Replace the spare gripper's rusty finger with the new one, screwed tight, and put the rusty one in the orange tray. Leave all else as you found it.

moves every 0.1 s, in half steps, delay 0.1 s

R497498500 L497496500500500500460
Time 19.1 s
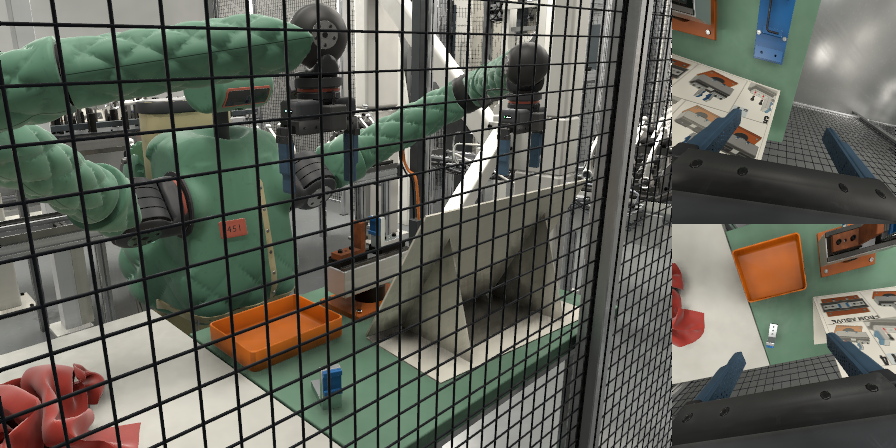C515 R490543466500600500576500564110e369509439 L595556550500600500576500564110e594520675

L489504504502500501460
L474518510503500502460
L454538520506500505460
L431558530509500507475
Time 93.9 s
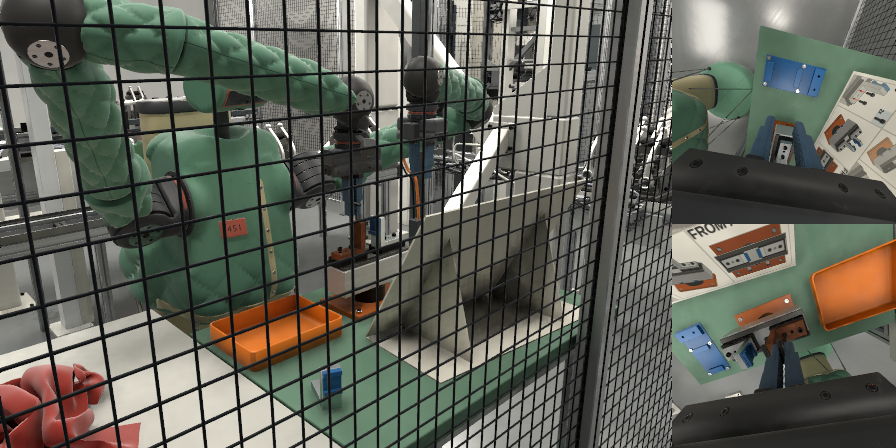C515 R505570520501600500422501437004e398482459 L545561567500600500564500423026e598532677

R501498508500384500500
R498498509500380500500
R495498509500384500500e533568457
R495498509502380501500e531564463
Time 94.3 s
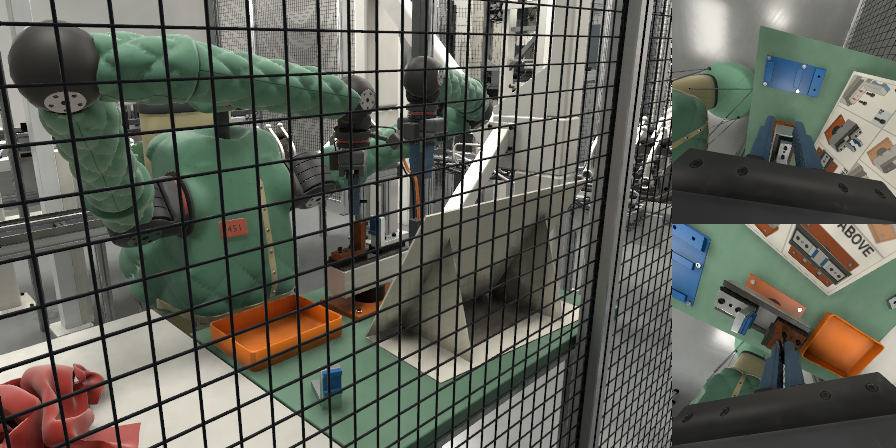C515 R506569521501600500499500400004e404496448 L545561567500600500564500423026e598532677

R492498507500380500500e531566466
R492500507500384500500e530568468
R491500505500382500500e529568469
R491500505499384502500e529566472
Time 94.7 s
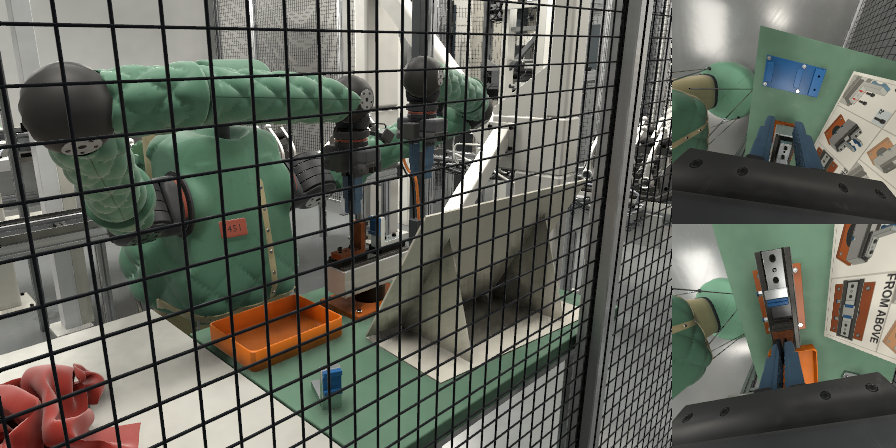C515 R505569523501600500578499437004e409509441 L545561567500600500564500423026e598532677

R490500503500382500500e527566475
R492500501502382501500e524566476
R490498500502384501500
R490498500500384500500
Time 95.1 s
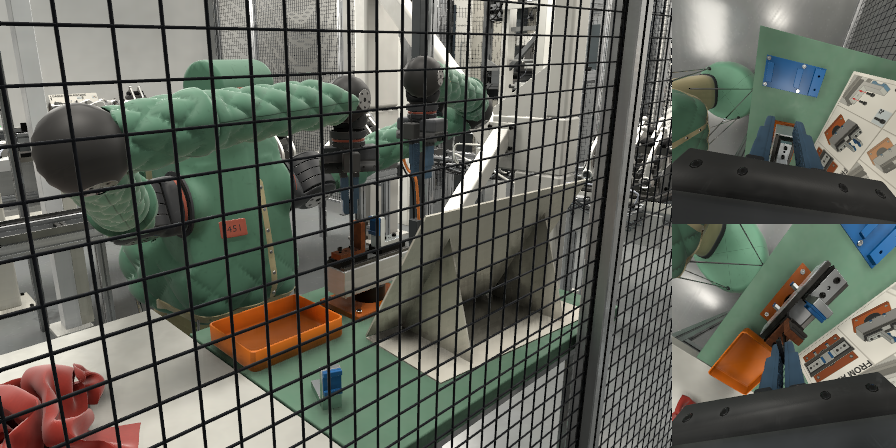C515 R503569523501600500598499521004e413522436 L545561567500600500564500423026e598532677

R491500498500388500500e522564482
R490500497500388500500e518558486
R491500495500390500500e520562487
R494500495499390502500e524564488
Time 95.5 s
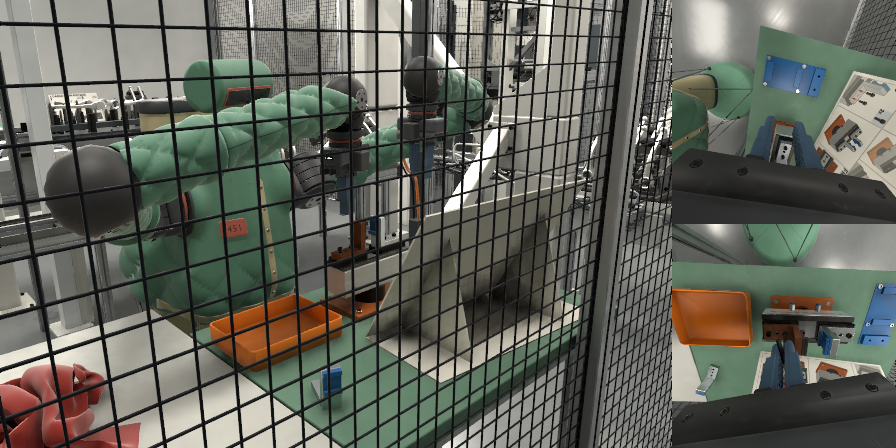C515 R502569522502600500548499588004e417534432 L545561567500600500564500423026e598532677

R495498496499390502500e526558492
R497496498500432503500e510520497
R497490500502492501500e486468505
R496490505500550500500e477442510
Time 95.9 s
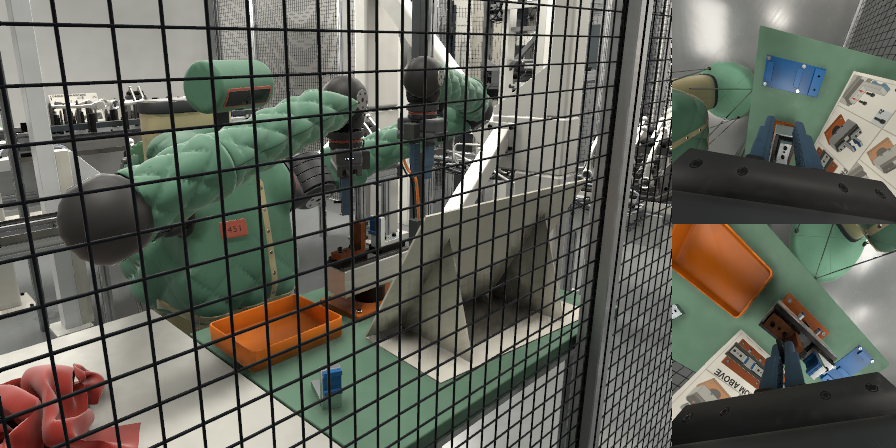C515 R502569521500600501490499599004e420543430 L545561566500600500564500423026e598532677

R495492506500590500500e479440514
R498496509500608500500e483448512
R502496507500610500500e487452513
R504498505501612498500
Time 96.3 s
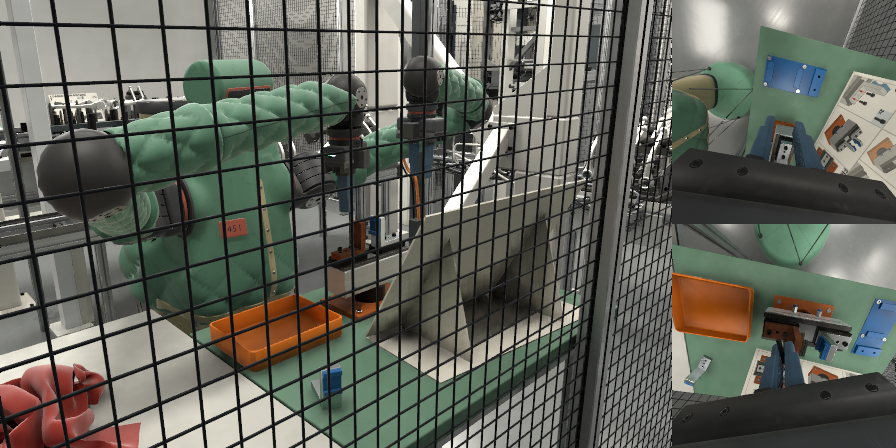C515 R502568523500600500554500584004e415530433 L545561567500600500564500423026e598532677

R503498502501614498500e484448518
R503496502500610500500
R503496502500600500500e495468514
R504498501501596498500
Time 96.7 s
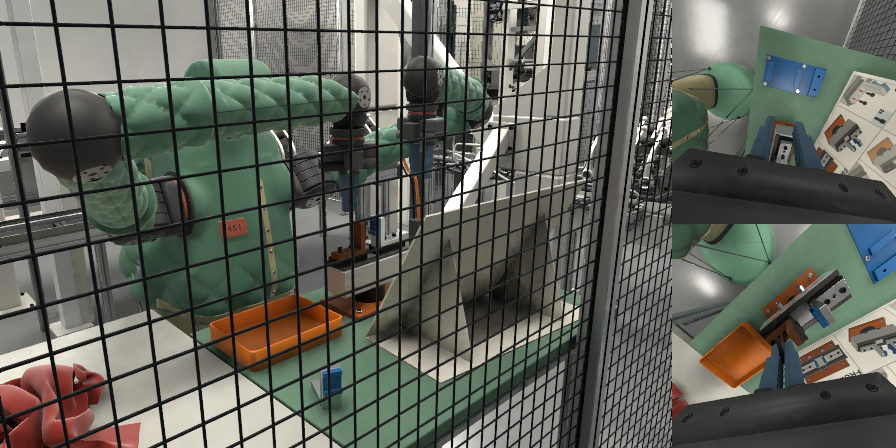C515 R503568523500600500599500516004e412517437 L545561567500600500564500423026e598532677

R504496498501602498500
R504496498500612500500
R502496497500618500500e486446527
R504496495500618500500
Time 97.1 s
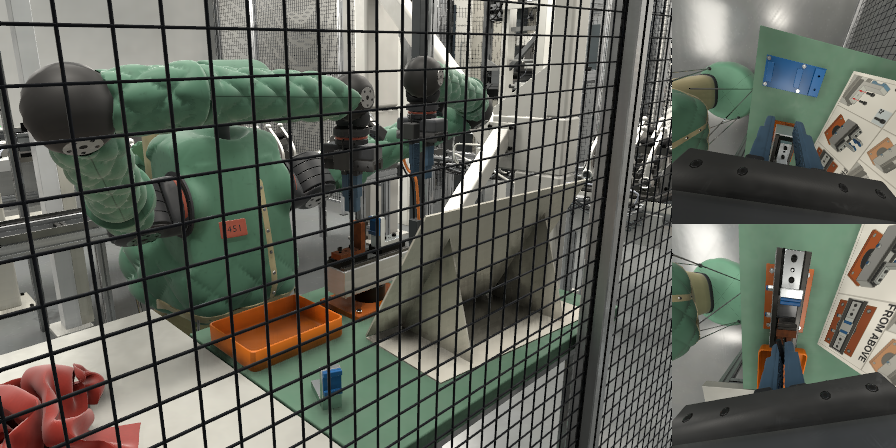C515 R505568523500600500580500440004e409509441 L545561567500600500564500423026e598532677

R499496494501616498500e482444534
R501498493500618500500
R499496492500616500500e482442539
R496498492500616500500
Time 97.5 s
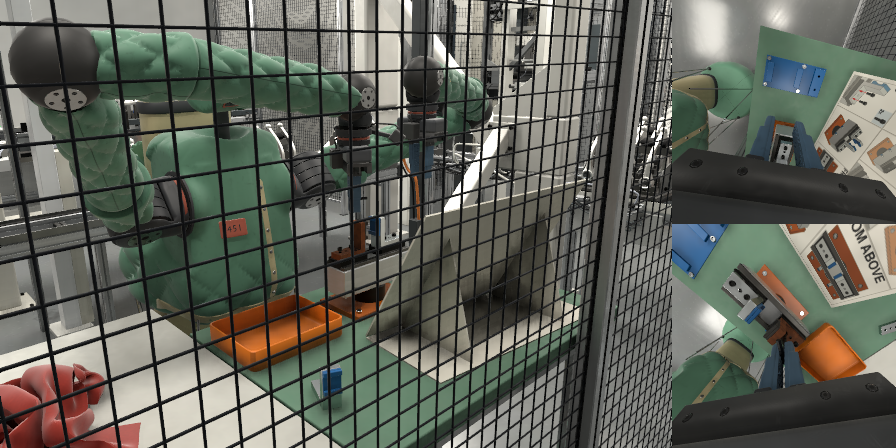C515 R506568521500600501504501400004e404496449 L545561567500600500564500423026e598532677

R494496495498616499500
R492496497498616499500e485438552
R492496494500616500500e485434559
R491496495500616500500e487438563
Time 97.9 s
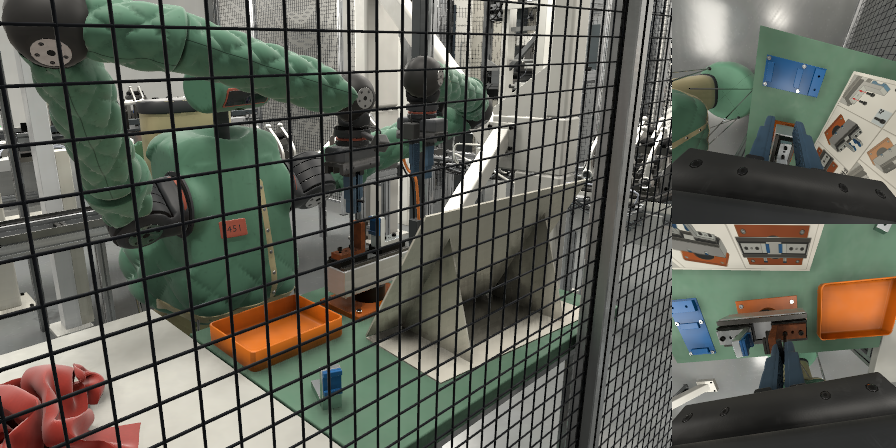C515 R505568520500600500425500434004e399482459 L545561567500600500564500423026e598532677

R491498498500616500500e489440567
R490498500500614500500e493438575
R490496500500594500500e498460549
R492496501500570500500e504478528
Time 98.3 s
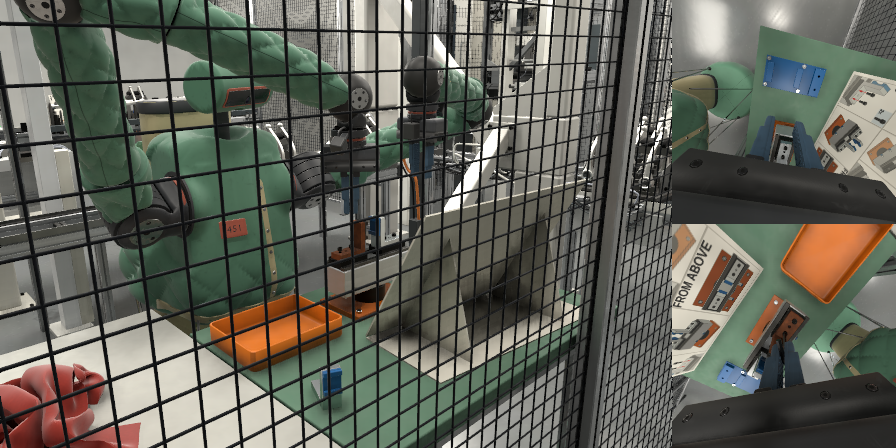C515 R504568520500600500401500512004e394467475 L545561567500600500564500423026e598532677

R494498501500550500500
R497498500500532500500
R496504502500516500500
R496508502
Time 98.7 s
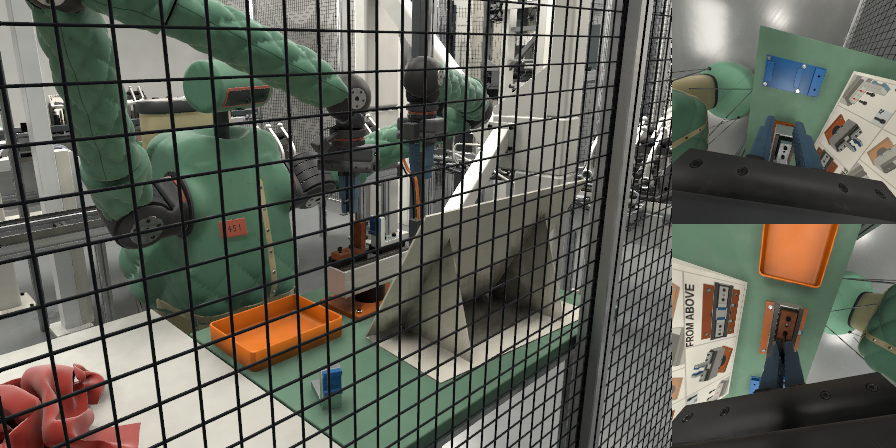C515 R503568520500600500410500544004e393462481 L545561567500600500564500423026e599532676

R497506500
hold
hold
R498498499501450498500
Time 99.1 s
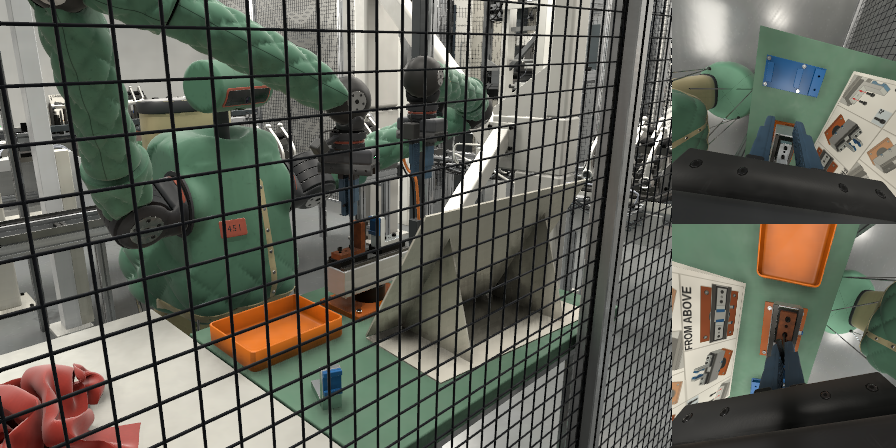C515 R503570520500600500411500545004e394462482 L545561567500600500564500423026e598532677

R503496500500402500500
R504496498500382500500e526574411
R503498500501380498500
R503498502501382498500e526574427
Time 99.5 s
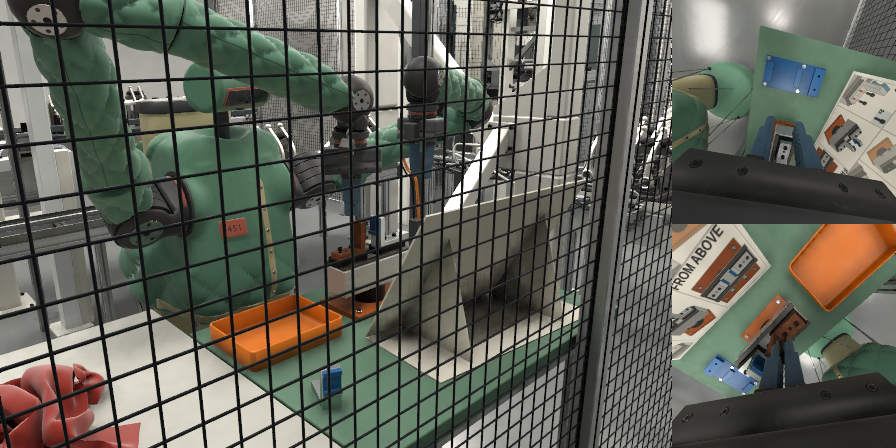C515 R504569519500600500403500477004e396472469 L545561566500600500564500423026e598532676

R504498505500382500500
R502498507500380500500e535570441
R501498508500382500500
R498498509500382500500
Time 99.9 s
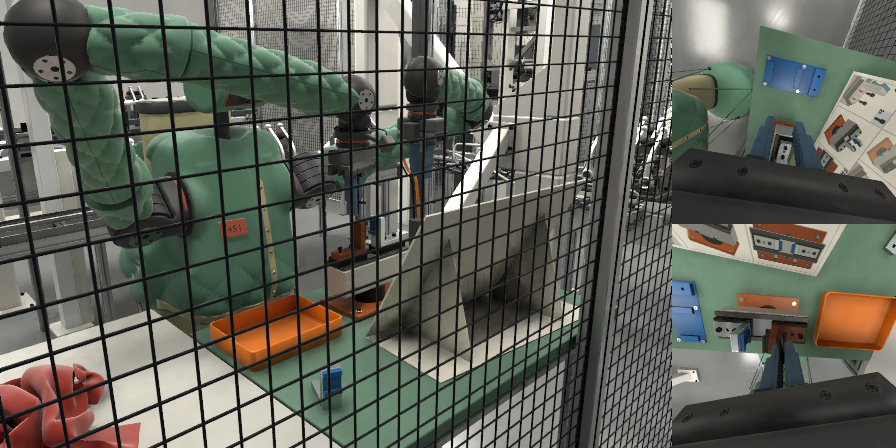C515 R505569520500600500456500410004e400486455 L545561567500600500564500423026e598532677

R498500509500382500500e531570453
R495500509500382500500e529566459
R494500508500382500500e529566462
R492498507502382501500e528568464
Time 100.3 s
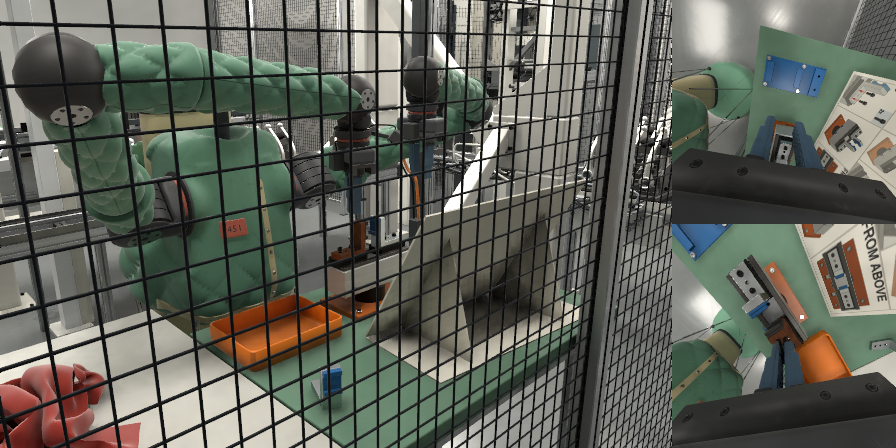C515 R505569522501600499543499410004e406500446 L545561567500600500564500423026e598532677

R491498505502382501500e527570465
R491500505500382500500e526568467
R489500504500382500500e526568470
R490500503500382500500e524568473
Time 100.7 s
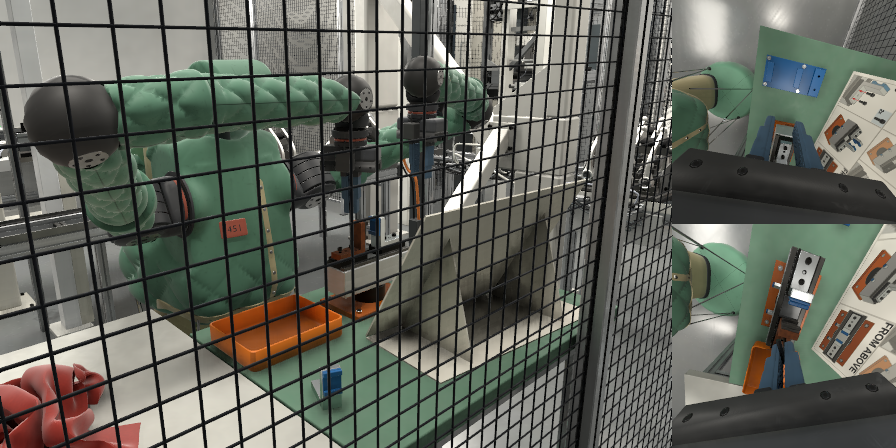C515 R504569523501600499597499477004e411513439 L545561567500600500564500423026e598532677

R490500500502384501500e522568474
R491500498502384501500e523568477
R491498498502388501500e522566479
R490498497500384500500e522568482
